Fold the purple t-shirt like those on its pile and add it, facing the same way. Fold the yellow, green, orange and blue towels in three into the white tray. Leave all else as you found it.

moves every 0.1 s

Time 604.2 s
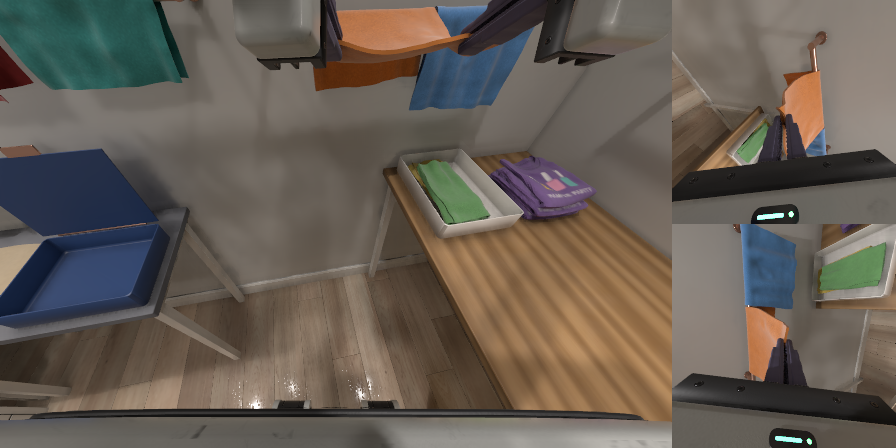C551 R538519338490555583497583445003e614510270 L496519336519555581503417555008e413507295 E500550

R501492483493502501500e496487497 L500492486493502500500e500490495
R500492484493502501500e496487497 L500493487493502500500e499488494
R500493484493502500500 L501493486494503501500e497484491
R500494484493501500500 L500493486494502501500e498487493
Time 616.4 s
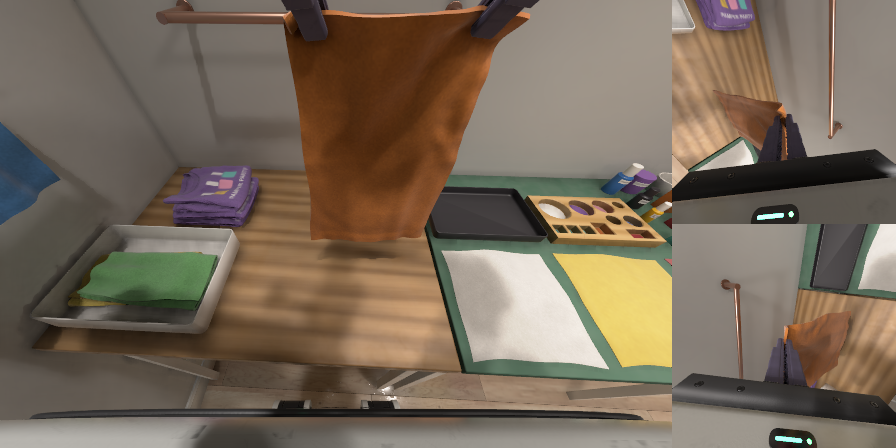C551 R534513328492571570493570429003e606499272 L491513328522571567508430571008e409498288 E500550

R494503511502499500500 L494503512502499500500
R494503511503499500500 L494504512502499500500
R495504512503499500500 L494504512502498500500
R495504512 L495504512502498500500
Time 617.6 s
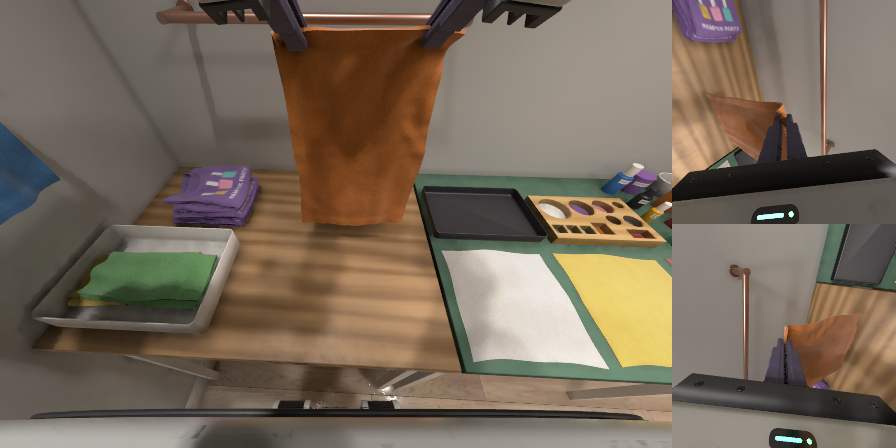C551 R527519344490564576496577436003e602504279 L484519346518564575504424565008e403506290 E500550

R495505512502500499500 L495505512502500500500
R495505511 L495506512502500500500
R497506511502500500500 L496505512502500500500
R497505511503500501500 L496505511502500500500
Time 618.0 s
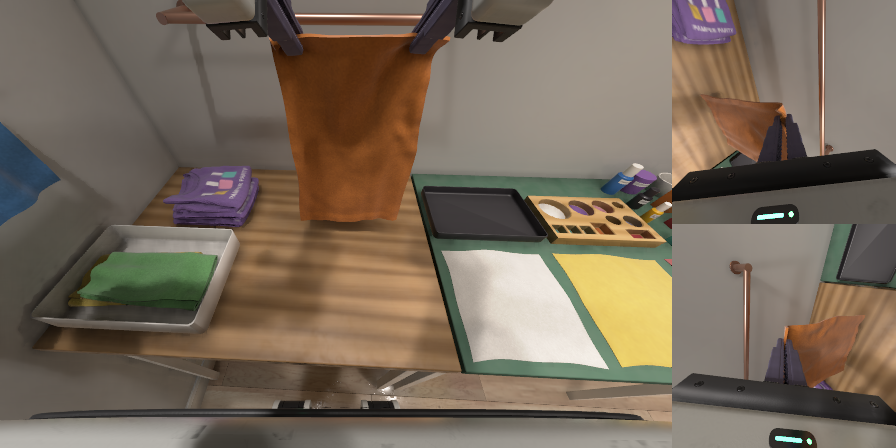C551 R525521349491562578497578437003e601504280 L482521351518562576504422563008e401509290 E500550

R496505510 L497505511502500500500
R496505510502500500500 L497505511502500500500
R496504510 L496505510502500500500
R497505509502500500500 L496505509e495503498
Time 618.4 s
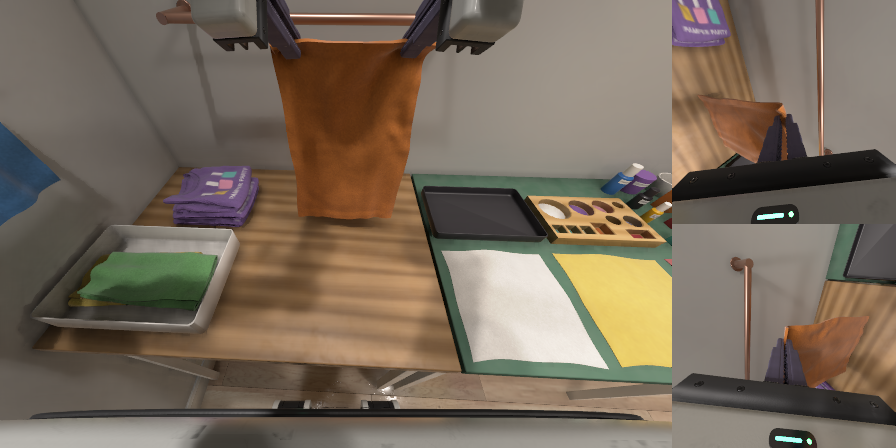C551 R523524354490560579496580440003e599506282 L481524356518560578504420560008e400511291 E500550

R497505509 L497505509501500500500
R497504508502500500500 L498504509502500499500
R498503507 L497505508
R499503504
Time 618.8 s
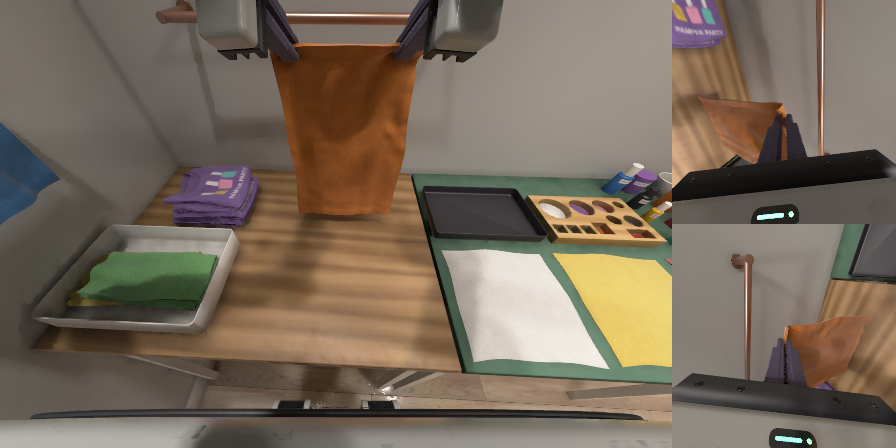C551 R522525357490558581497581441003e598507284 L479526360519558579503419559008e398513290 E500550

hold
R500500500
hold
hold
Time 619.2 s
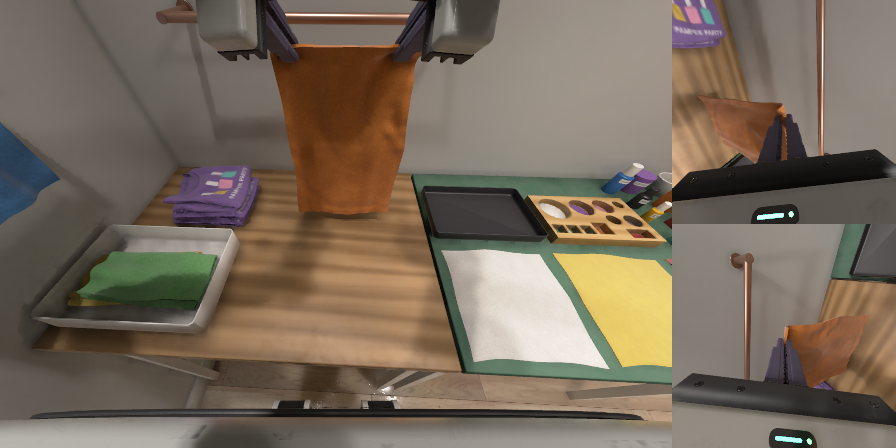C551 R522526358490558581497581441003e598507284 L479526360519558579503419559008e398513290 E500550

hold
hold
hold
hold
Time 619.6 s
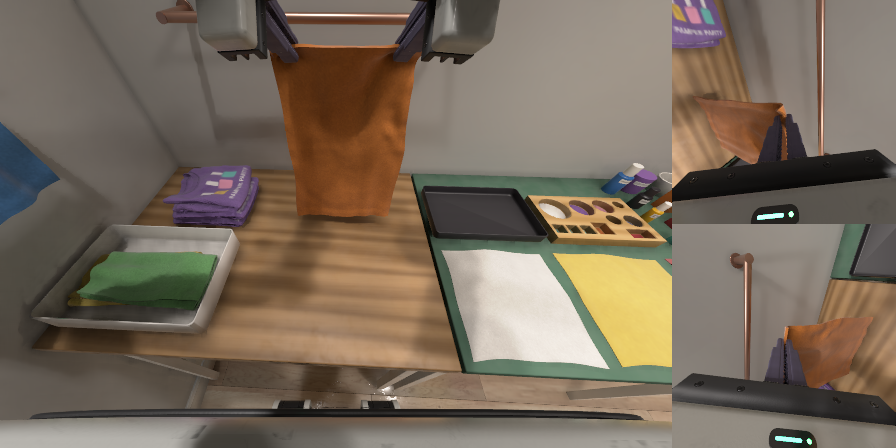C551 R522526358490558581497581441003e598507284 L479526360519558579503419559008e398513290 E500550

hold
hold
hold
hold
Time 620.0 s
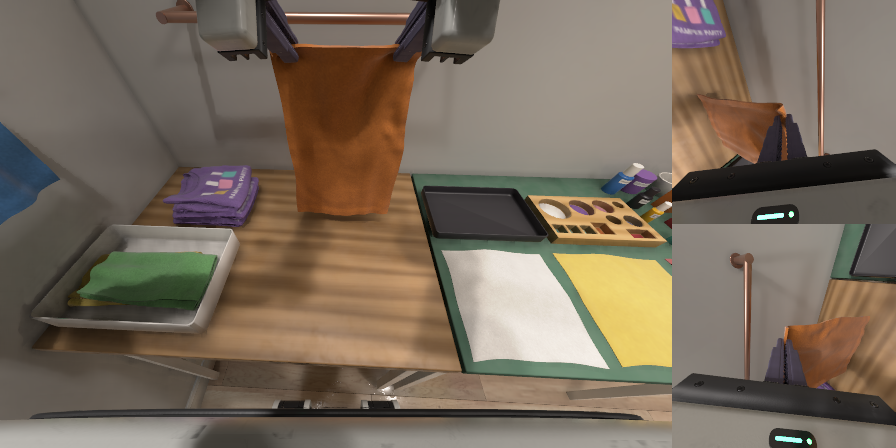C551 R522526358490558581497581441003e598507284 L479526360519558579503419559008e398513290 E500550

hold
hold
hold
hold
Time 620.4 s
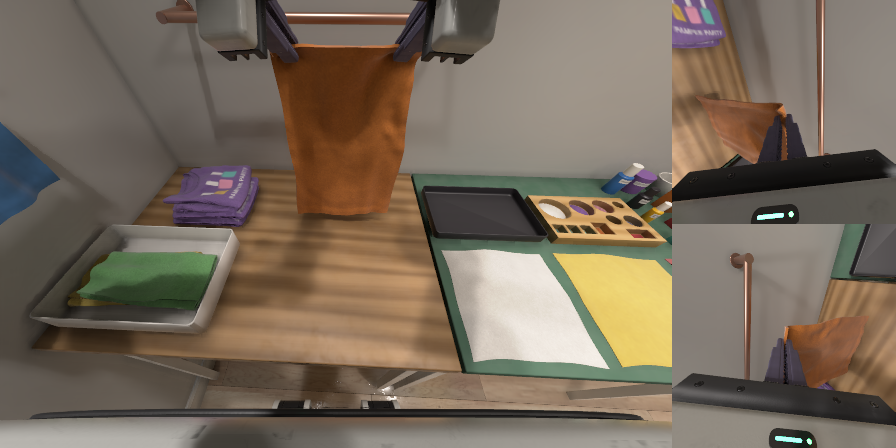C551 R522526358490558581497581441003e598507284 L479526360519558579503419559008e398513290 E500550

hold
hold
hold
hold
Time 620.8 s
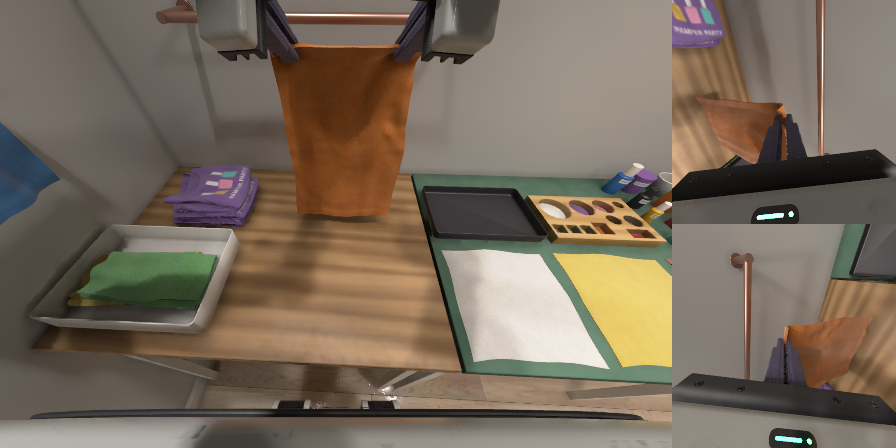C551 R522526358490558581497581441003e598507284 L479526360519558579503419559008e398513290 E500550

hold
hold
hold
hold
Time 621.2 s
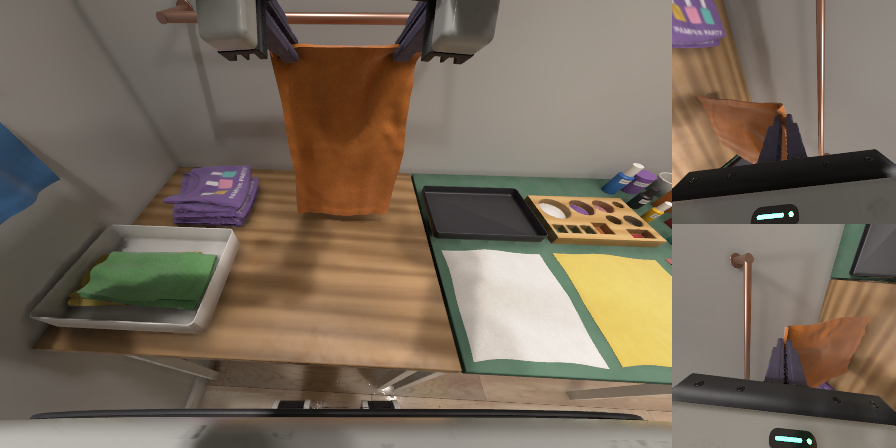C551 R522526358490558581497581441003e598507284 L479526360519558579503419559008e398513290 E500550

hold
hold
hold
hold
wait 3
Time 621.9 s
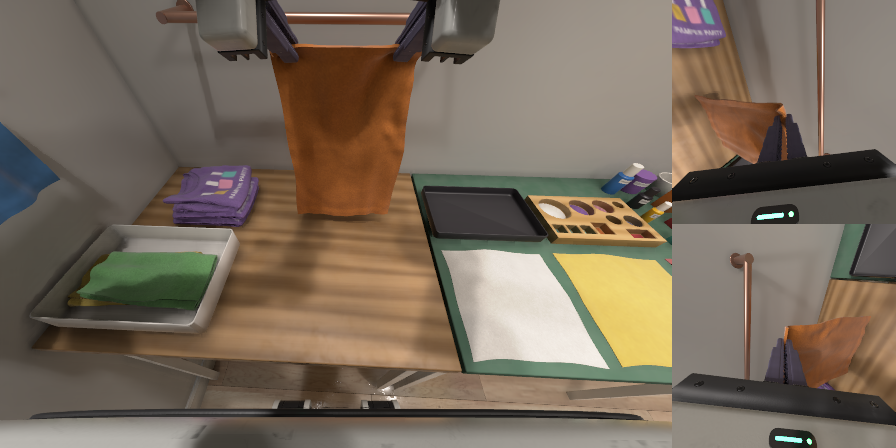C551 R522526358490558581497581441003e598507284 L479526360519558579503419559008e398513290 E500550

hold
hold
R500506501 L500506500
R500512502 L500513501
R500515502 L500515502
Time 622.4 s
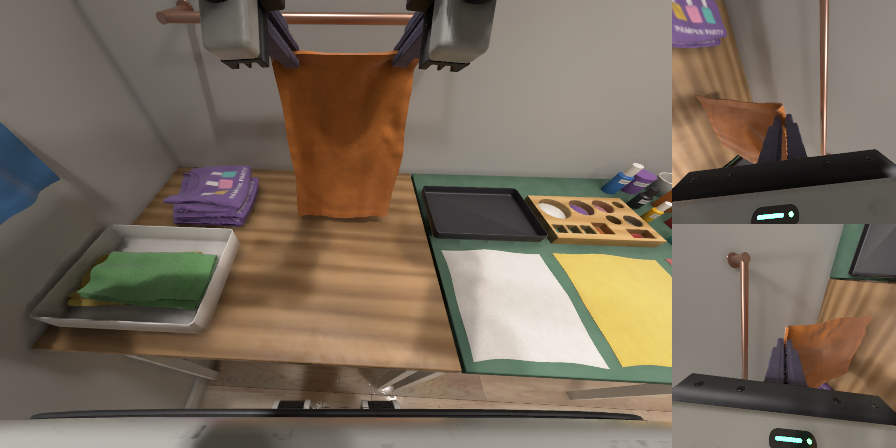C551 R522529358491558581496581441003e599509284 L479529360519558579503419559008e398514291 E500550

R500514500 L499514501
R500513498499500500500 L500513498499500500500
R500512496498500500500 L500512496498500501500
R500511492497500500500 L499511492497500501500
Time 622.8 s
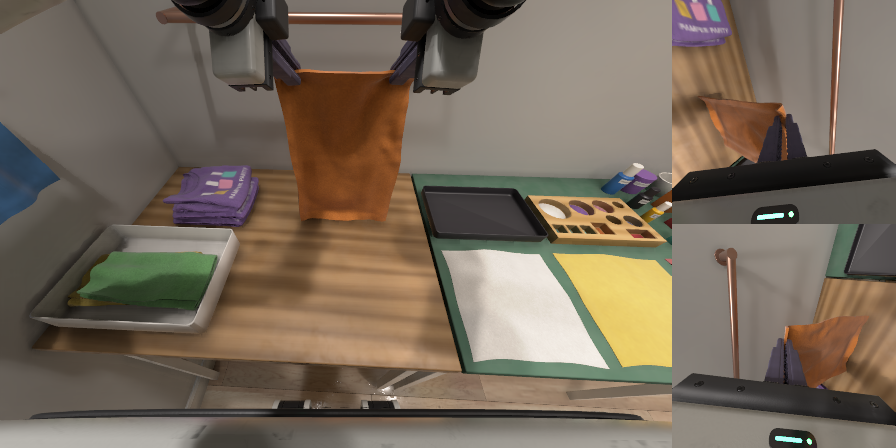C551 R522534357490559580497580440003e600511285 L479534359518559578503420560008e397517291 E500550

R500511487497500500500e502498498 L500511487497500500500
R499510483497500500500 L499510484497500500500
R499510482496500500500 L499511482496500500500
R499511484496500500500 L499511483495500500500
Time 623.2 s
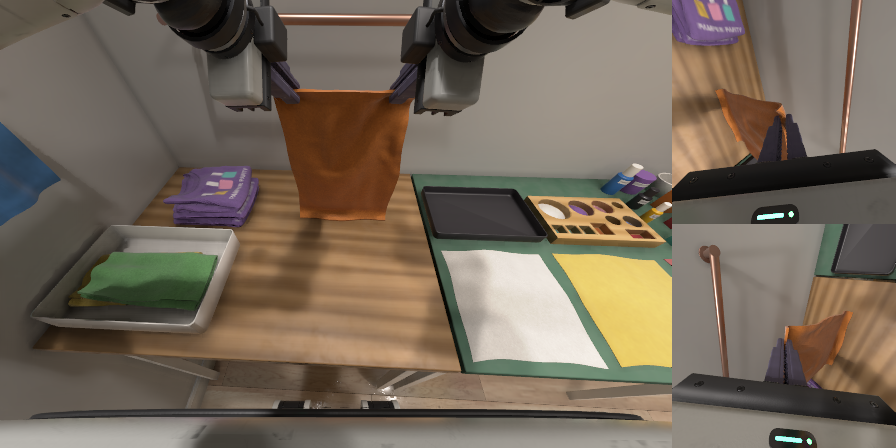C551 R522540351490563577496577436003e601511284 L479540353518563575503423564008e395518290 E500550

R499512485496500500500 L499511485496500500500
R499512485495500500500 L499512484496500500500
R499512484495500500500 L499512484495500501500
R500513484495500501500 L500512485495500501500
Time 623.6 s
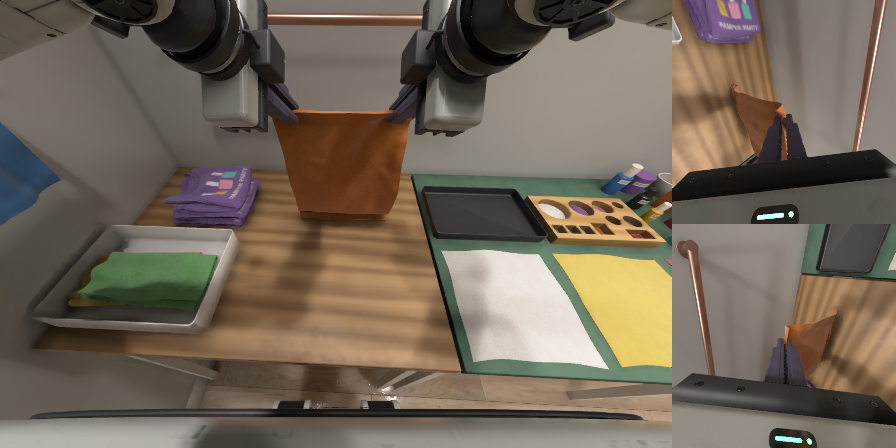C551 R521545344490568572497573431003e601512284 L478545346518568571504428569008e394519290 E500550

R500513484495500501500 L500513484495500500500
R499513484495500500500 L499513484495500500500e497498497
R498513483495500500500 L499513484495500500500e498499498
R499513483495500500500 L499513483495500500500
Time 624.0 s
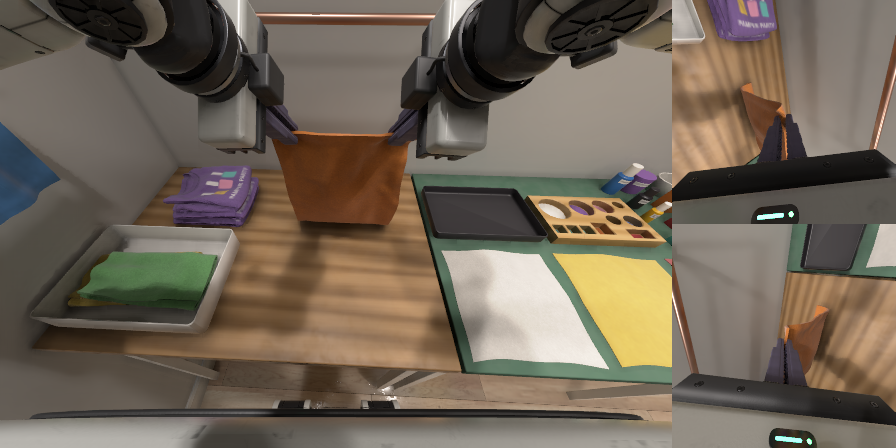C551 R521551336490573567496567426003e602513284 L478550339518573566504433574008e393519289 E500550

R500513484495500500500 L499514483495500501500
R499514484494500500500 L499514484495500501500
R499514484494500500500 L499514484495500500500
R499515483494500500500e500500500 L499514483494500500500
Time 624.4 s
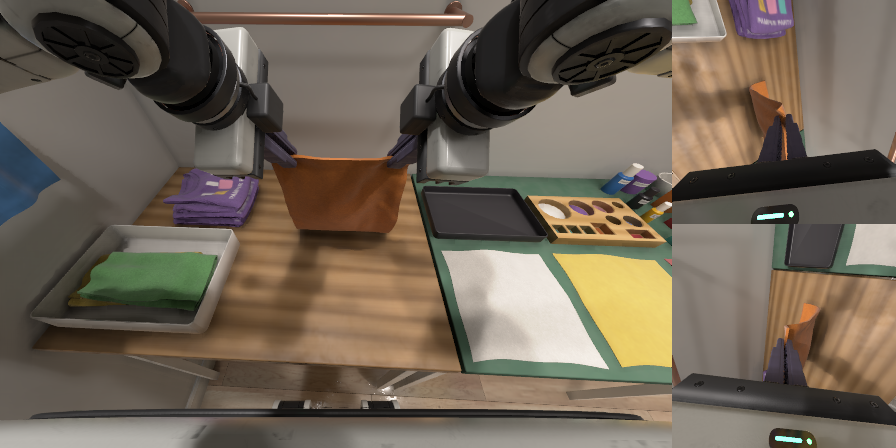C551 R521557329489578562496561421003e602514284 L477557331517578560504438579008e392521289 E500550

R499515483494500500500 L499514483494500501500
R499514484494500500500 L500514484494500501500
R499515484494500500500 L500515484494500501500
R499515483494500500500 L499515484494500501500
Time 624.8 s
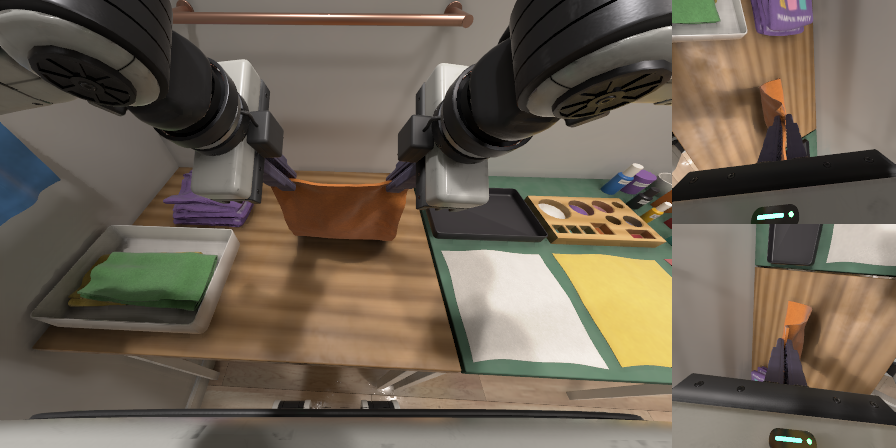C551 R520563322489583555496555416003e602515285 L477563324516583553505446584008e393523289 E500550

R499514484494501500500 L499515484494500500500
R499515484494501500500 L499515484494499500500
R499515484493500500500 L499515484495500501500
R500515485494500500500 L500515485495500501500
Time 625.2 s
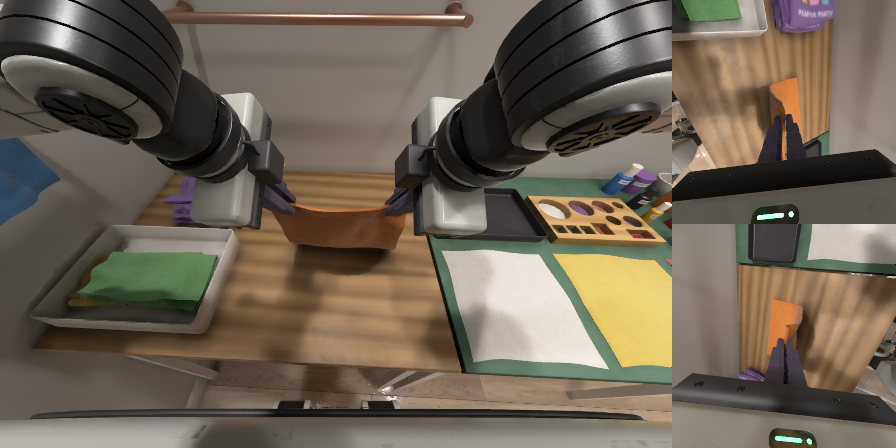C551 R520570314490588547495547412003e601517286 L477570317516588546505453588008e393525290 E500550

R500515485494500500500 L499515485494500501500
R499515486494500500500 L499515485494500501500
R499515486494500500500 L499514486495500500500
R499515486494500500500 L499514487495500500500
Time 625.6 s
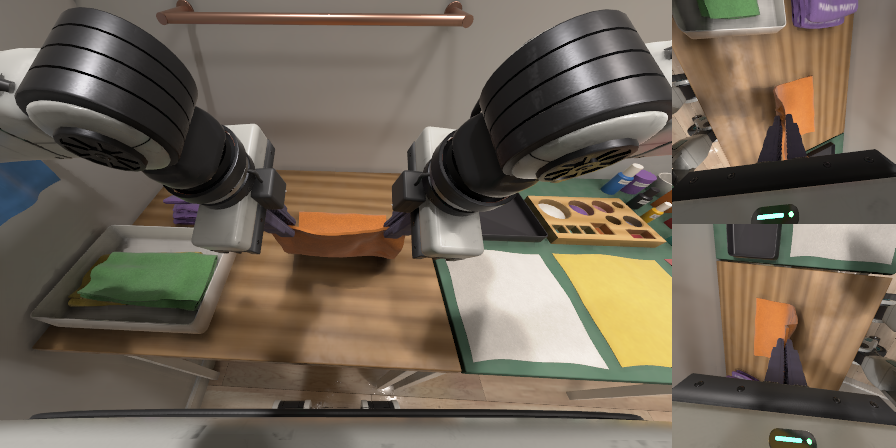C551 R519577308490591539495539408003e601520287 L476577310515591538505461592008e393528290 E500550

R499514486494500500500 L499514487494500501500
R500514487495500500500e500504501 L500515487494500501500
R500514488495500500500e501505501 L500515488495500500500
R499514488494500501500e501505500 L499514488495500500500
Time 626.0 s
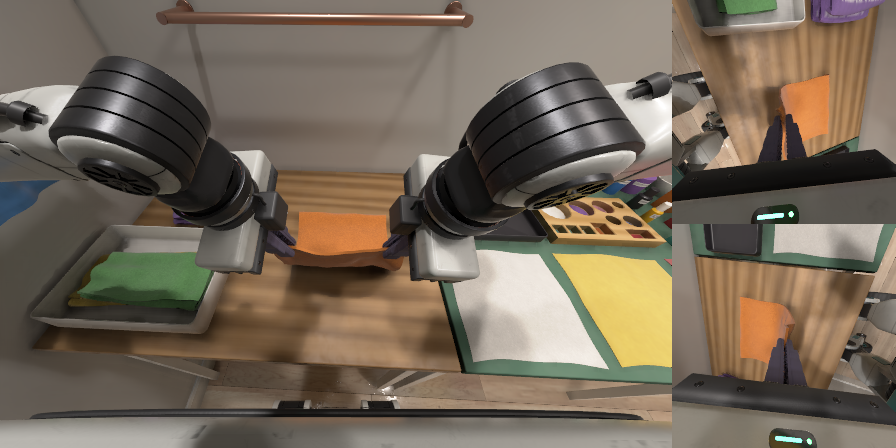C551 R519583302490594532495532405003e601522288 L476583304514594531506468595008e393531291 E500550

R499514488494500501500e502506500 L499513488495500500500
R500513489495500500500 L500513489495500500500
R500513490495500500500 L500513490495500500500
R499513490495500500500 L499513490495500500500e499504499
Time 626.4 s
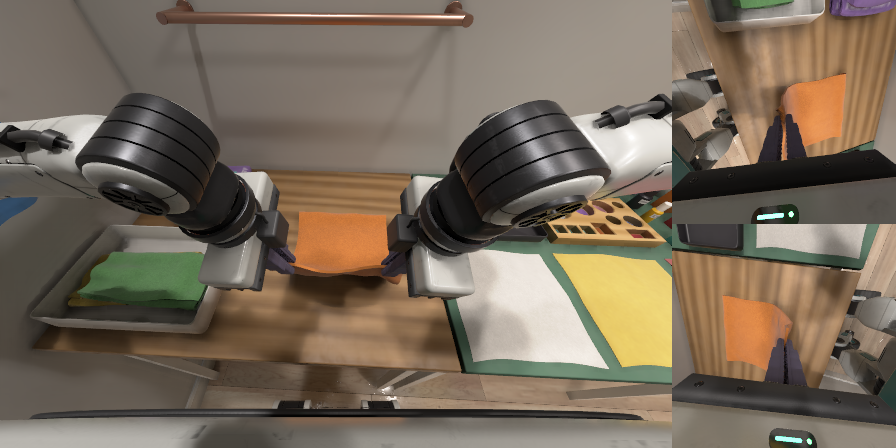C551 R519589297489596524495524403003e601525288 L476589299514596523505476597008e392534291 E500550

R499513490495500500500 L499513490495500501500
R499513490495500500500 L500512491496500500500
R500512491496500501500 L500512491496500500500
R500511492496500501500 L499512491496500500500
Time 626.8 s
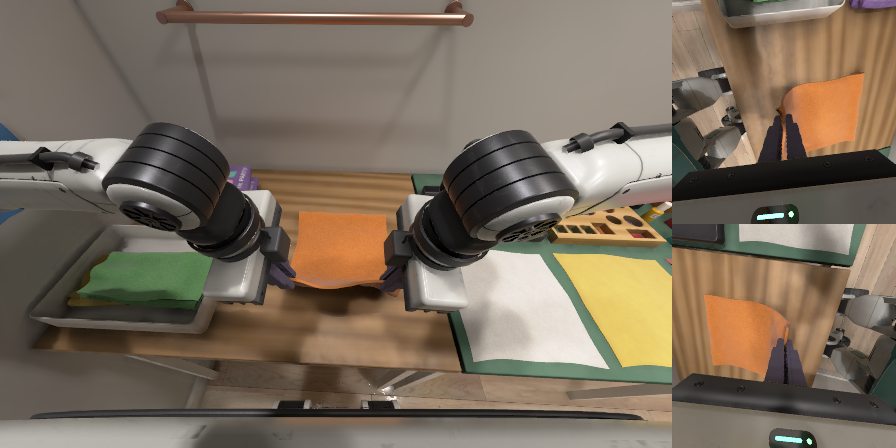C551 R519595293489598518494517402003e601529289 L476595295513598517506483598008e392536291 E500550

R500510493496500500500 L500510492496500500500
R500506496 L500506496
R500502498
L500500500
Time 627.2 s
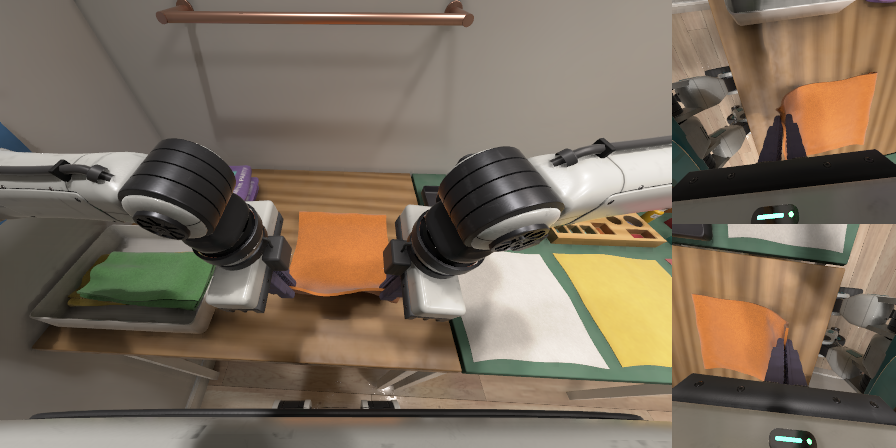C551 R519597291489598515494514401003e601530289 L476597293513598513506486599008e392538290 E500550

hold
hold
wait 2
R500495505501500500500 L500495504502500500500
R500490509503500500500 L500489509504500500500
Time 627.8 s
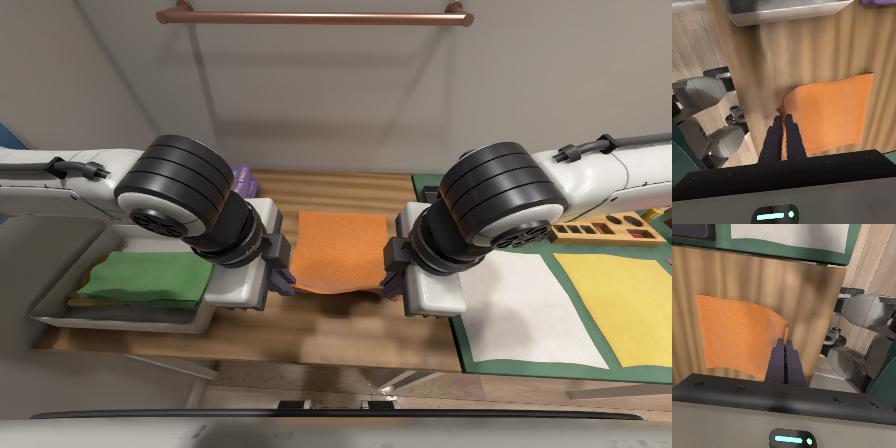C551 R519596292489598516494516401003e601530289 L475596294513598515506484599008e392537290 E500550

R500487510504500500500 L501487510504500500500
R500487510504500500500 L501487511504500500500
R501487511504500500500 L501487512504500500500
R501486512505500500500 L500487511505500500500
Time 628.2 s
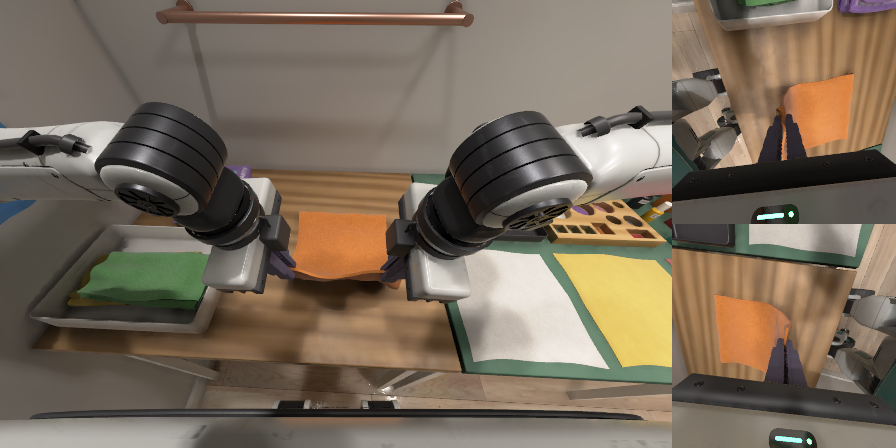C551 R519590297489597523494522403003e601527288 L476590299513597521505478597008e392534291 E500550

R501485513505500500500 L500486512505500500500
R501486513505500499500 L501485513505500500500
R500486513505500499500 L501485513505500500500
R500485514506500500500 L501485514505500499500
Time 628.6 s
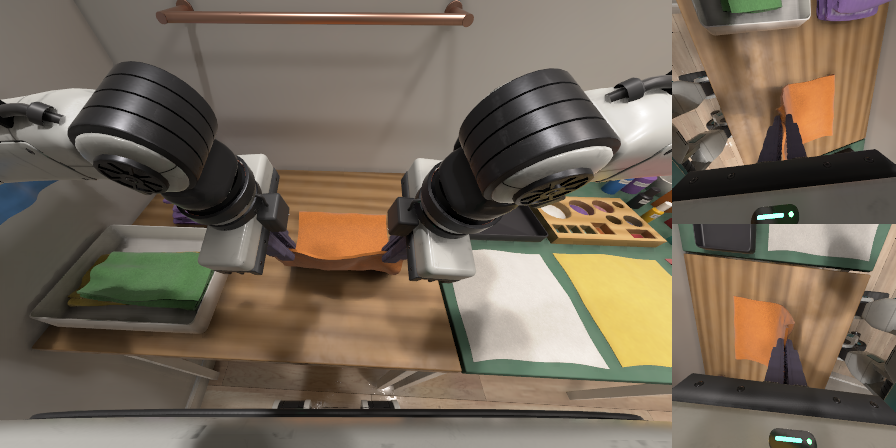C551 R519584303490595530495530405003e601523288 L476583305514595529506470595008e393531291 E500550

R501484514506500500500 L501485514506500499500
R501484515506500500500 L501485515506500500500
R501485515506500500500 L501484516506500500500
R501485516506500500500 L500484516506500500500
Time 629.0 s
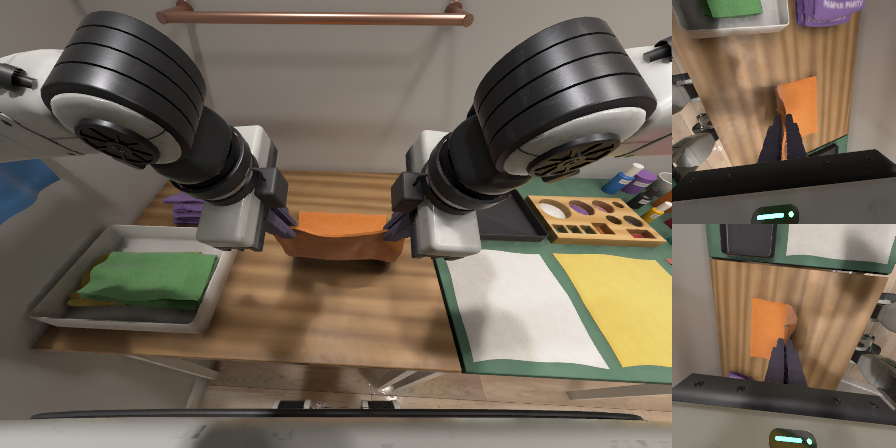C551 R520577309490592538495538408003e601521287 L477576312514592537505462592008e393528291 E500550

R501484517507500500500 L500485516506500499500
R501484517507500500500e500491497 L501485517506500499500
R501484517506500500500 L501484517506500499500
R501484518506500500500 L501484517506500499500
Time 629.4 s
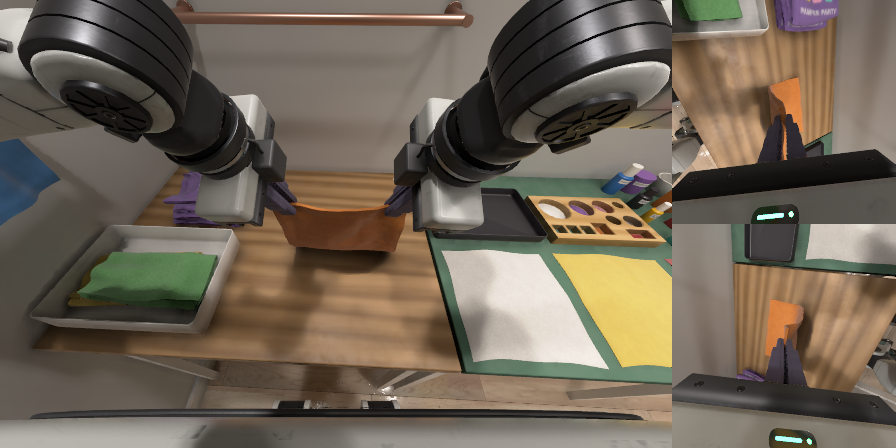C551 R520570317490588546495546411003e602518286 L477570319516588545505454589008e393526290 E500550

R501484518507500500500 L501484518507500500500
R501484518507500500500 L501484519507500500500e500492499
R501484519507500500500 L501484519506500499500
R500484519507499500500 L500484519506500499500
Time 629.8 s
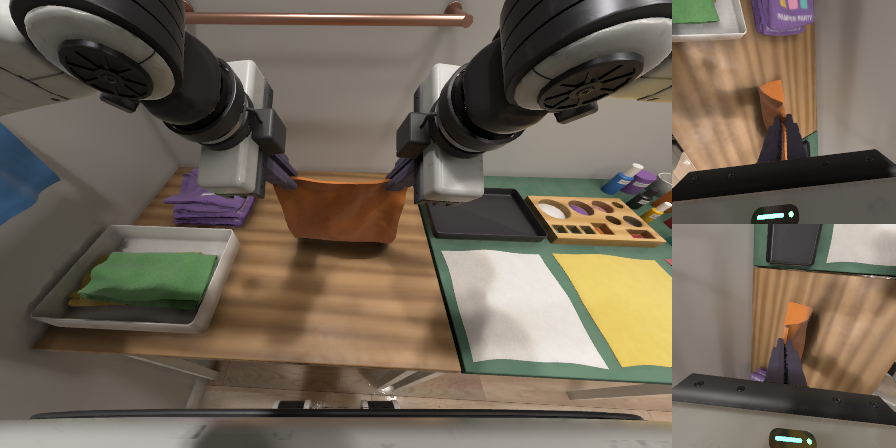C551 R520564324490584554495554416003e602516285 L477563327516584552505447584008e393523290 E500550

R500484519507500500500 L501484519507500499500
R501484519507500500500 L501484519507500499500
R501484519507500500500 L501485518506501500500
R501484519506500500500 L501484519506500500500
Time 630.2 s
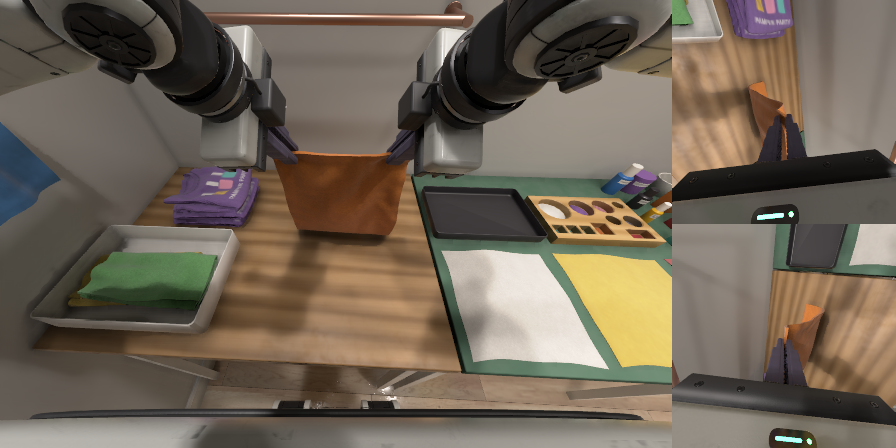C551 R521556334490577563495563422003e602515285 L478556336517578561505438578008e393522290 E500550

R501484519505500500500 L501484519505500499500
R501484519505500500500 L501484519505500499500
R501485519506500500500 L501485519505500500500
R501485518506500500500 L501485519505500500500
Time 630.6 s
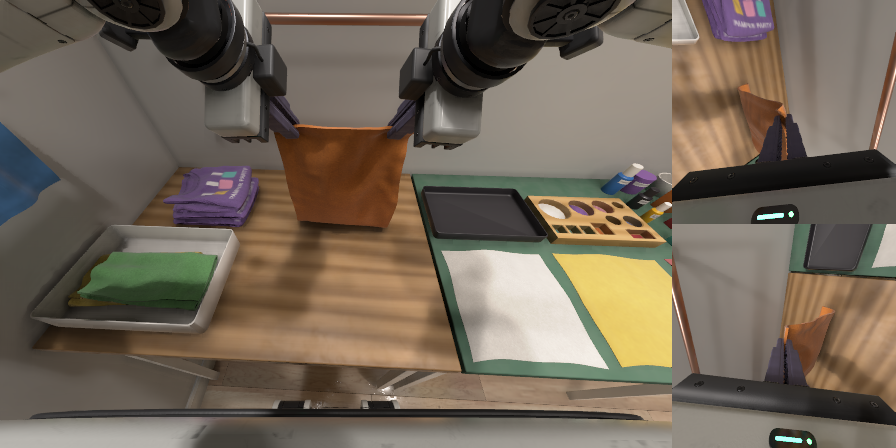C551 R521549343490572568496568427003e601514285 L478548345518573566504432574008e395520290 E500550

R501485518505500500500e498494499 L501486518505500500500
R500485518505500500500 L501486518506500500500
R501485518505500499500 L501486518505500499500
R501486518505500499500 L501485518505500499500
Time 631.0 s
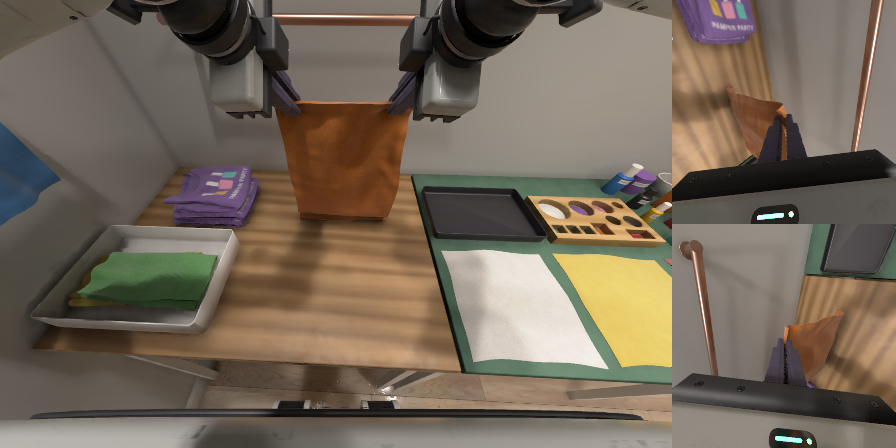C551 R522542351491568573496573432003e600512285 L479542353518568571504427568008e396519291 E500550

R500486517505500500500 L501485517505500500500
R501486516505500500500 L501486516504500500500
R501486515504500500500 L501486515504500500500
R501486515503500500500 L500486515504500500500e503494500
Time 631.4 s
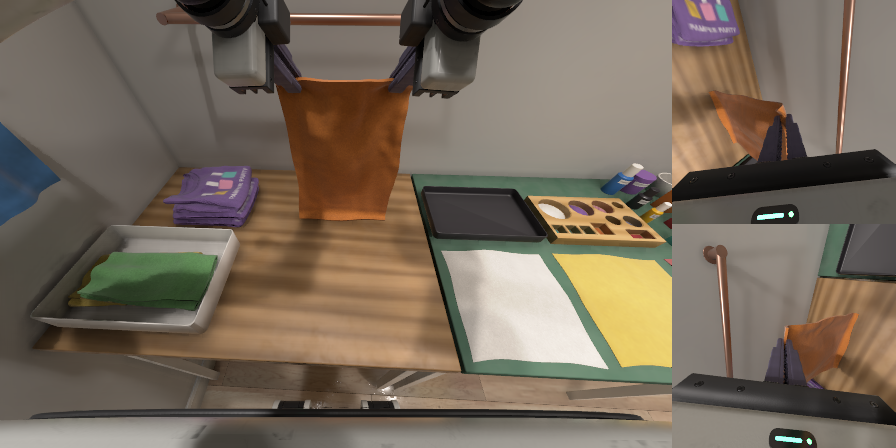C551 R522536358491563577496577436003e599511285 L479536360518563575504423564008e398518292 E500550

R501486514503500500500 L500486514e504493500
R500486514503500500500 L501486514502500499500e505495501
R500486513503500500500 L502487513502500499500
R501487513 L500488513502500500500
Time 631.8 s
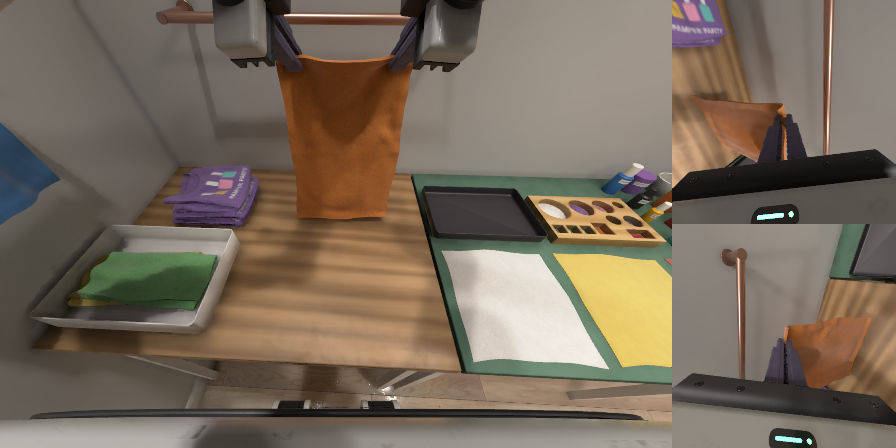C551 R523530364491561579497579439003e597510286 L480530366518561577503421562008e400515292 E500550

R501487512502500500500 L500487512503500500500
R500487511503500500500 L501487511
R500488511 L501488511502500500500
R501489510502500500500 L500489510502500500500
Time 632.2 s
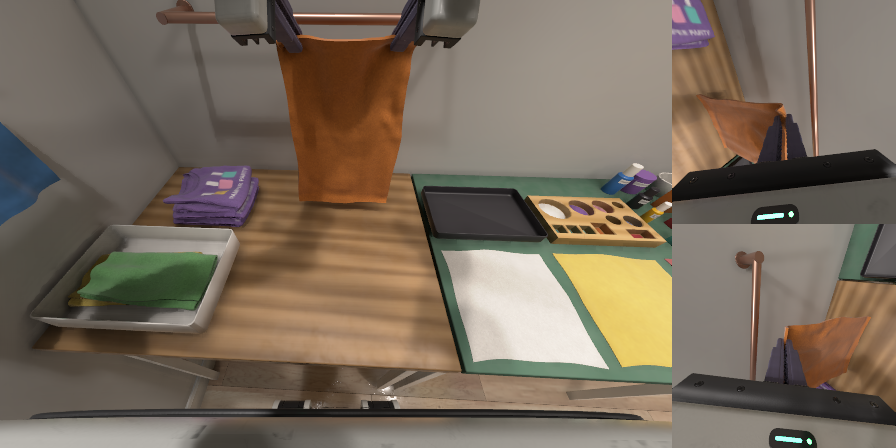C551 R523524369491559580497581441003e595508287 L480524371518559579504420559008e403514293 E500550

R501493506 L500493506
hold
hold
hold
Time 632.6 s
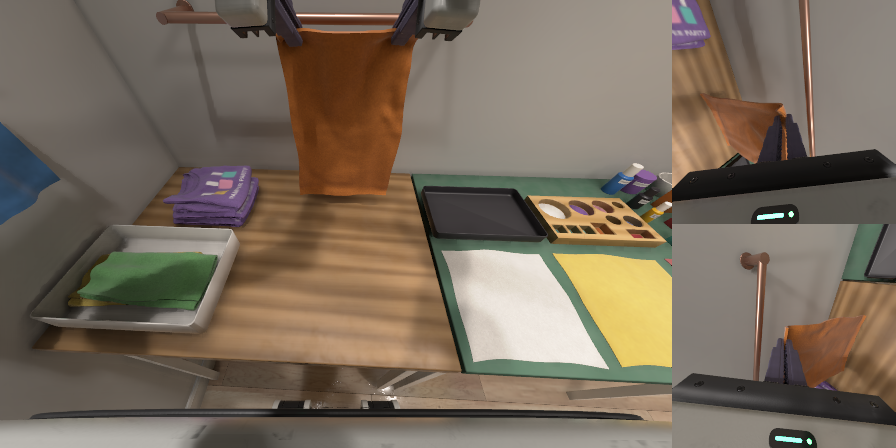C551 R523523370491558581497581442003e594508287 L480523372518558579503419559008e403513293 E500550

hold
hold
hold
hold
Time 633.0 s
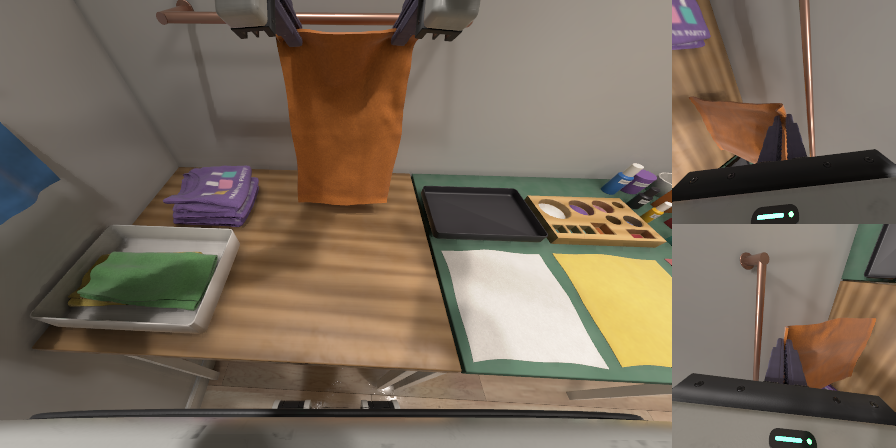C551 R523523370491558581497581442003e594508287 L480523372518558579503419559008e403513293 E500550

hold
hold
hold
hold
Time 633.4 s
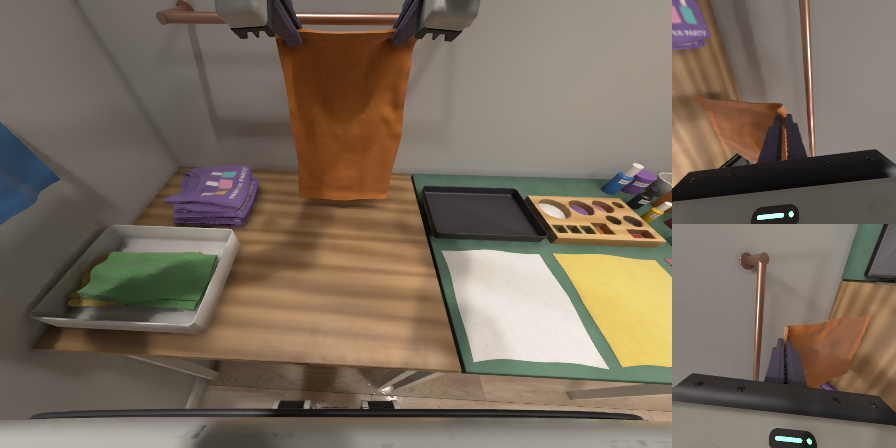C551 R523523370491558581497581442003e594508287 L480523372518558579503419559008e403513293 E500550

hold
hold
hold
hold
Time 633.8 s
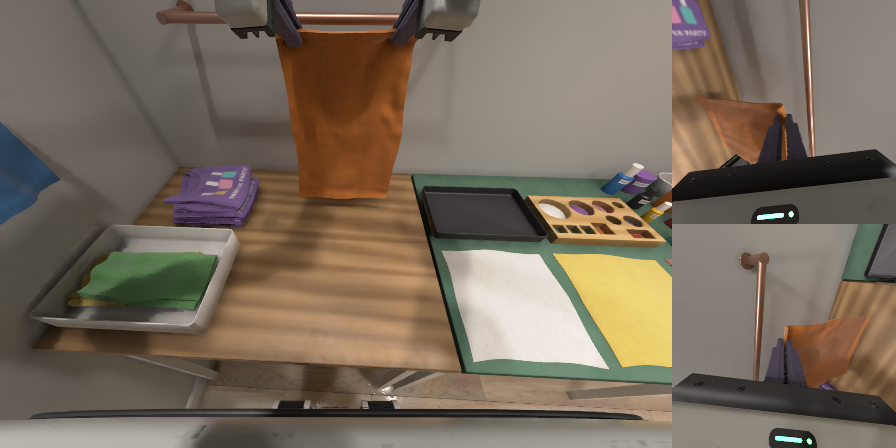C551 R523523370491558581497581442003e594508287 L480523372518558579503419559008e403513293 E500550

hold
hold
hold
hold
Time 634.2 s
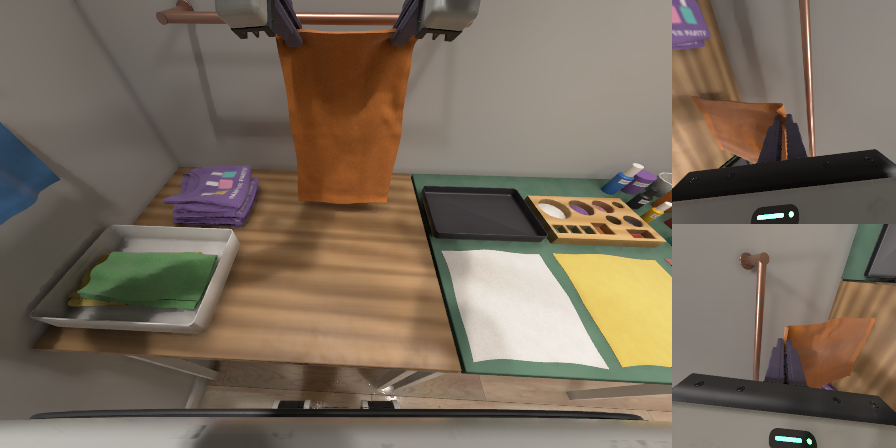C551 R523523370491558581497581442003e594508287 L480523372518558579503419559008e403513293 E500550

hold
hold
hold
hold
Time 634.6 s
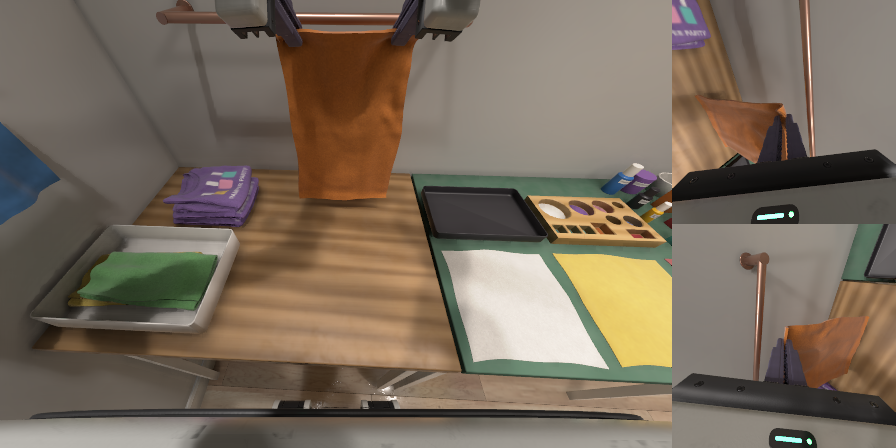C551 R523523370491558581497581442003e594508287 L480523372518558579503419559008e403513293 E500550

hold
hold
hold
hold
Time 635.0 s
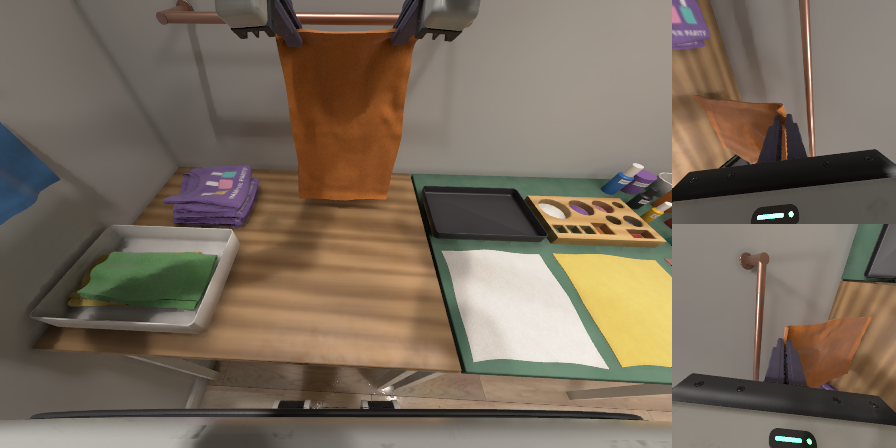C551 R523523370491558581497581442003e594508287 L480523372518558579503419559008e403513293 E500550

hold
hold
hold
hold
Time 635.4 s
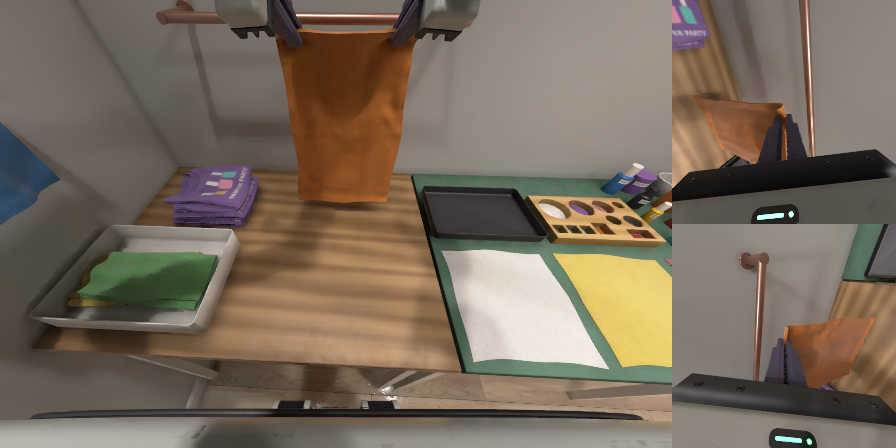C551 R523523370491558581497581442003e594508287 L480523372518558579503419559008e403513293 E500550

hold
hold
hold
hold
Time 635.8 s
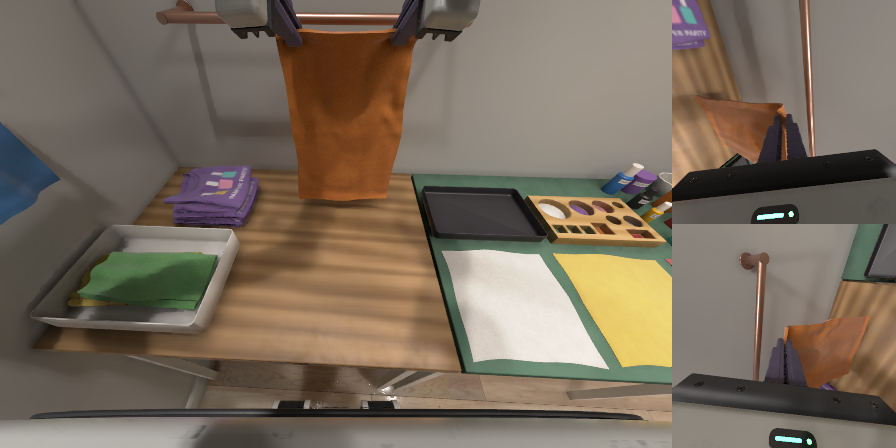C551 R523523370491558581497581442003e594508287 L480523372518558579503419559008e403513293 E500550

hold
hold
hold
hold
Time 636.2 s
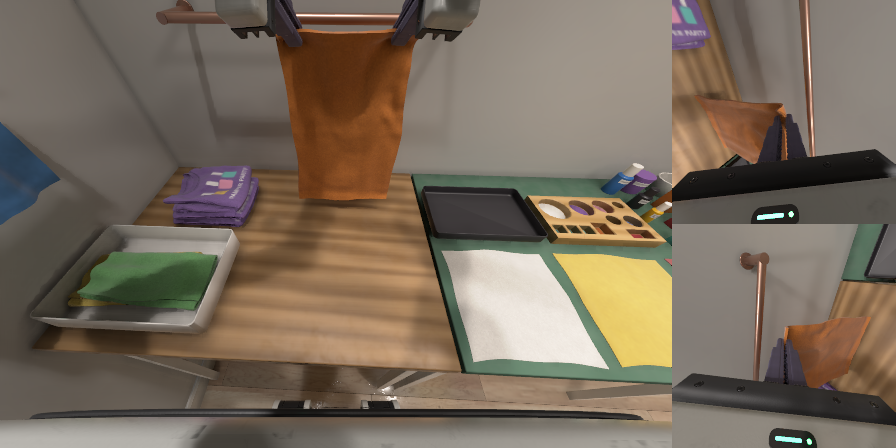C551 R523523370491558581497581442003e594508287 L480523372518558579503419559008e403513293 E500550

hold
hold
hold
hold
hold
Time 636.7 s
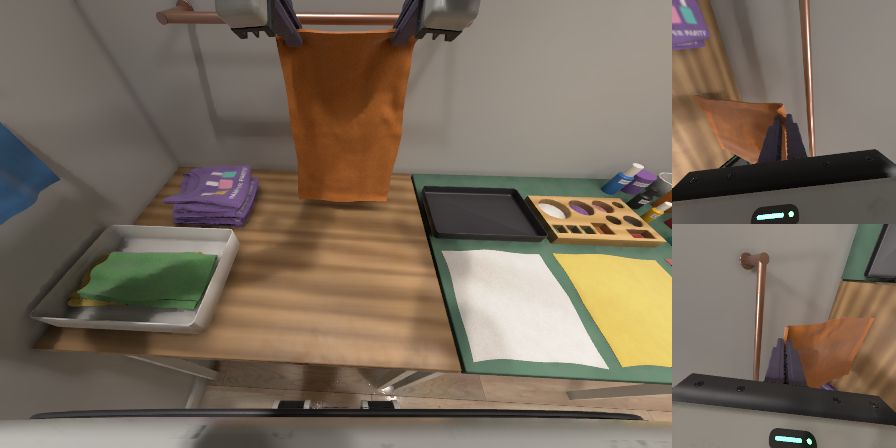C551 R523523370491558581497581442003e594508287 L480523372518558579503419559008e403513293 E500550

R500501504 L500501503
R500502507 L500502507
R500504508 L501504509
R500504508 L501504508
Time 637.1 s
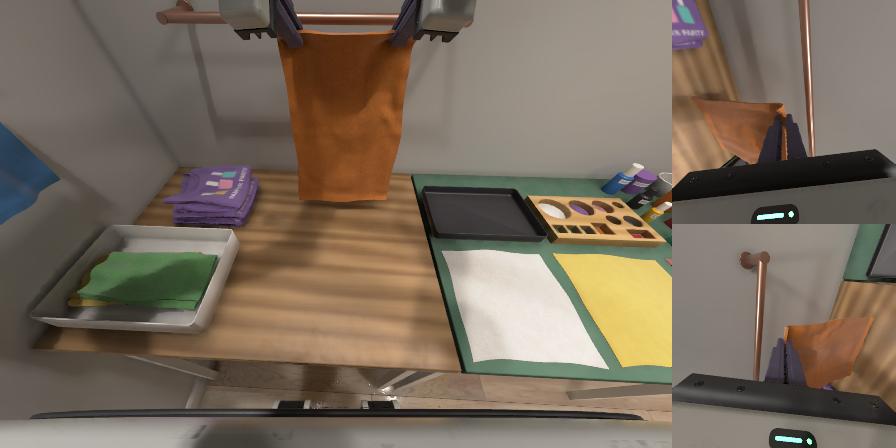C551 R523524372491558581497581441003e594509288 L480524375518558579503419559008e404514294 E500550

R501504508 L500504507
R501505508e500500500 L500505507
R500506507 L500507507
R500506506 L500507507
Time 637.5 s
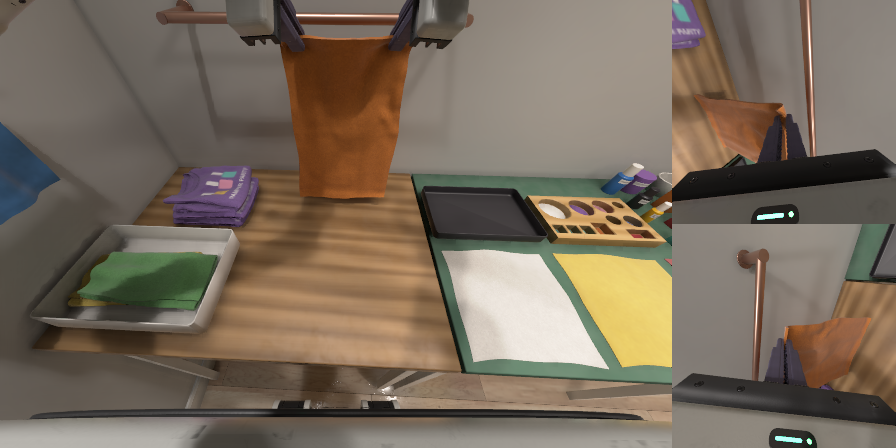C551 R523527376491558581497581442003e593509288 L480527378518558579503419559008e405515294 E500550

R500507505 L500507506
R500508505 L501508504
R500508504 L501508503
R501508503 L500508503
